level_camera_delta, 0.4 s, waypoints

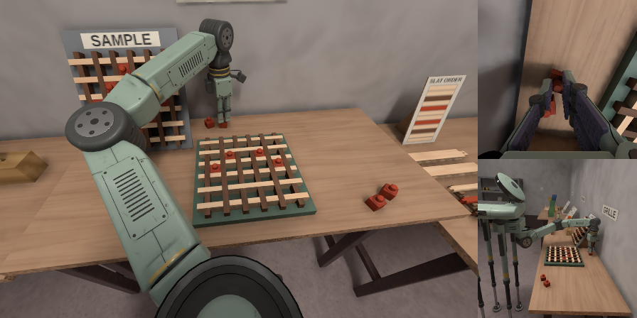R -58 370 561, 0 100 0, 37 0 -93, 14. Base. Head -7 47. Camera 415, 0 73 68, 100 0 0

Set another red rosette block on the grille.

R507438485500500500492 B500500500 E499500
